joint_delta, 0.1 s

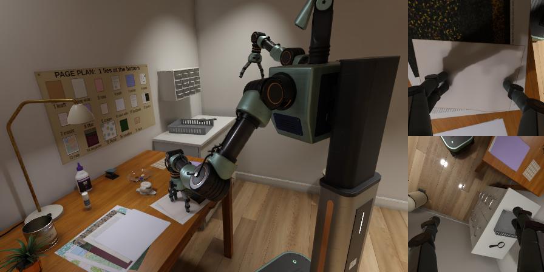R joints 103 6 16 7 -113 -65, 691 -273 517, 10 13 -99, 46 88 16, 126, tips 0 -75 146, 12 74 147, -12 74 147. L joints -10 44 99 43 -86 16, 376 445 16, 1 0 -100, -99 -16 -1, 98, tips 0 58 145, 12 -57 146, -12 -57 146. Torso joints 715. Base. Camera -435 744 640, 83 -46 -33, -50 -86 -6

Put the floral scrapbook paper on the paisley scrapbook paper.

R510499480498510499500 L501498495498502497473t500486500i500513500m500512500 B500500500
